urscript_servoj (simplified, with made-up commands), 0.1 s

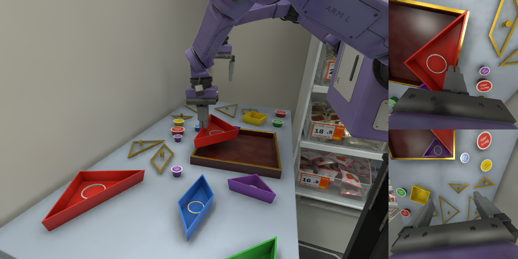R joints 129 37 54 96 92 93 -87, 520 -180 199, 0 0 -100, 96 27 0, 94. L joints 122 7 43 88 -25 -70 -15, 499 39 83, -9 -1 -100, 99 8 -9, 2. Torso joints 726. Base. Camera 293 675 355, 32 -86 -40, -93 -36 1
right: servoj([2.2542, 0.6408, 0.9344, 1.6758, 1.6061, 1.6235, -1.5227])
right: rq_move(0)
left: servoj([2.1298, 0.1299, 0.7591, 1.5297, -0.4317, -1.2179, -0.2583])
left: rq_move(249)
set_torso([0.726])
set_base([0.000, 0.000, 0.0000])

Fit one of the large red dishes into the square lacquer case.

left: servoj([2.0899, 0.1156, 0.7430, 1.5164, -0.4534, -1.1839, -0.2700])
left: rq_move(255)
set_base([0.000, 0.000, 0.0001])
